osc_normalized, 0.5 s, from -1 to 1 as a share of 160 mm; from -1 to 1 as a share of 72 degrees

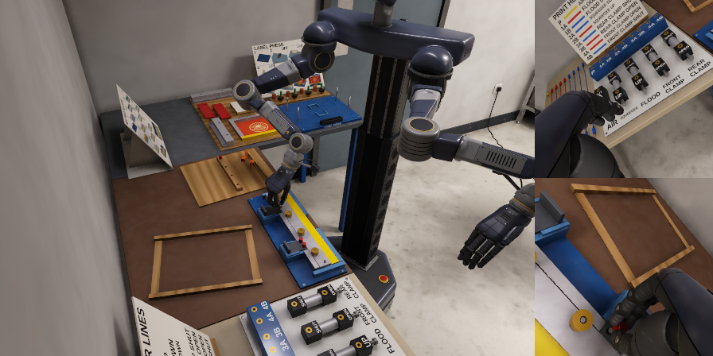R 432 -81 79, -5 0 -100, 99 -16 -5, 3, tips 14 38 124, 23 54 125, 5 58 125, -10 43 56, -22 42 51. L 401 560 273, 0 0 -100, -92 38 0, 96, tips 15 12 123, 21 -106 124, 4 -106 125, -13 -107 122, -28 -104 102. Base. Camera 1257 632 1014, -58 -55 -60, -68 73 -1

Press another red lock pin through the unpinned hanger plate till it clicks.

[-0.002, -0.002, -0.066, 0.000, 0.000, 0.000, 1.00, 0.000, 0.000, 0.000, 0.000, 0.000, 0.000, 0.000, 0.000, 0.000, 0.000, 0.000, 0.000, 0.000, 0.000, 0.000, 0.000, 0.000, 0.000, 0.000, 0.000, 0.000, -1.00, 0.000, 0.000, 0.000, 0.000, 0.000, 0.000, 0.000, 0.000, 0.000, 0.000, 0.000, 0.000, 0.000, 0.000, 0.000, 0.000, 0.000, 0.000]
